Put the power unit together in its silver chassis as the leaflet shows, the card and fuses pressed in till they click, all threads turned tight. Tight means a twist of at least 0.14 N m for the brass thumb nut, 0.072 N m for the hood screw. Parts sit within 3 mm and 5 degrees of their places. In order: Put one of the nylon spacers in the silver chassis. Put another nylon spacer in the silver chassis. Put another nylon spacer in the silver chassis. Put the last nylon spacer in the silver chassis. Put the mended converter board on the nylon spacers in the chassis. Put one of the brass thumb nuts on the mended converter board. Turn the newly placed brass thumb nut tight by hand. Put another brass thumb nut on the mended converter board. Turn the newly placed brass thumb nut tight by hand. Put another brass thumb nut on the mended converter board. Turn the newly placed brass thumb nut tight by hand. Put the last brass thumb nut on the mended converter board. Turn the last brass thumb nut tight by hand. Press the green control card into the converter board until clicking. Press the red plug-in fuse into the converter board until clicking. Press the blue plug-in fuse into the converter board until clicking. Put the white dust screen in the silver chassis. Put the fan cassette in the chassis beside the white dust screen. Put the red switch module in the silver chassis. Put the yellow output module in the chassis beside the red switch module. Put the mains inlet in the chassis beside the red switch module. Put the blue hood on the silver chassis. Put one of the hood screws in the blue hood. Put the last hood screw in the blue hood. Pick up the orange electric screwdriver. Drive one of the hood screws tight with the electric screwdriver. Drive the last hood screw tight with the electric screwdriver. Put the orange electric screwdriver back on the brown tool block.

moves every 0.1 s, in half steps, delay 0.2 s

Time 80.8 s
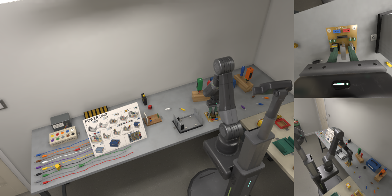C541 R607851593500600500402500481034e600708555

hold
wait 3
R500490498
R500476498
R500452498
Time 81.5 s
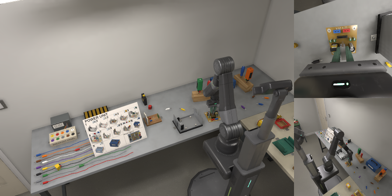C541 R607851593500600500402500480016e600708555

R498430498
R488414495
R473408490500498500500
R445410483500496500500
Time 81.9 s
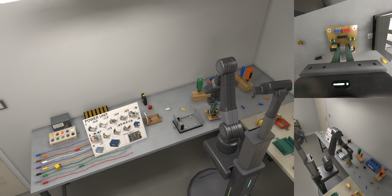C541 R607844593500600500402500480016e602703546

R422418476500494500500
R400442468500492500500
R387466465500490502500
R379484464500490502500
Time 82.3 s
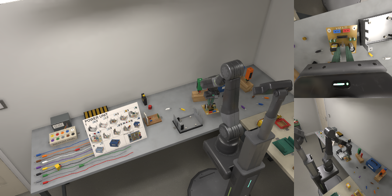C541 R596823590500600500402500478016e604697527

R381492464500490502500
R390496465500492502500
R406498470500492502500
R426508478500494500500
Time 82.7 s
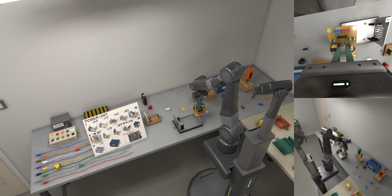C541 R571818582500600500404500471016e600697521

R445520483500496500500
R469542489
R488560495
R498570500
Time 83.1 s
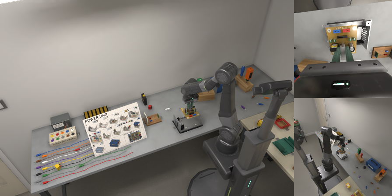C541 R556819577500600501406501467016e593698522

R500570500
R502562498
R502552498
R502536498
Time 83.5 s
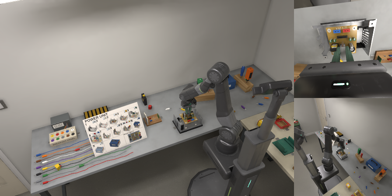C541 R553834577500600500406500467016e583702530

R502520498
R502508498
hold
hold
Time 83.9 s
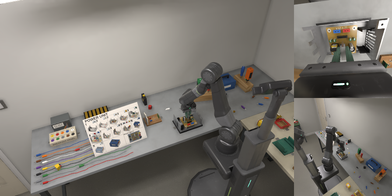C541 R553843577500600501406500467016e577705535

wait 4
R502500498500498500500
R502502498
R502504498500498502500
R502504500
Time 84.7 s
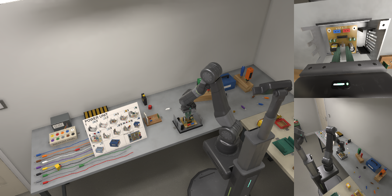C541 R553844576500600500406500466016e577706535

R502502500500500500500
R502502498
R502502498
R502502498
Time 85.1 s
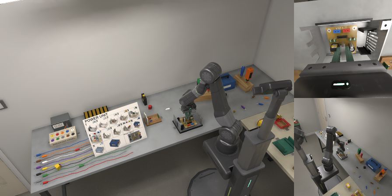C541 R553845577500600500406500465016e576706536

hold
hold
R500498500
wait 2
R502498498
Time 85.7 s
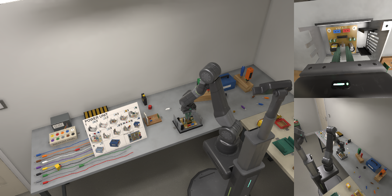C541 R553846576500600500406500465016e575707536

R502500498
R502504498
R502504500
hold
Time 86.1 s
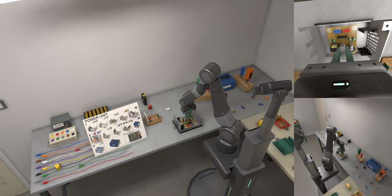C541 R553846576500600500406500465016e575707537

hold
hold
R502500498500500500514
hold
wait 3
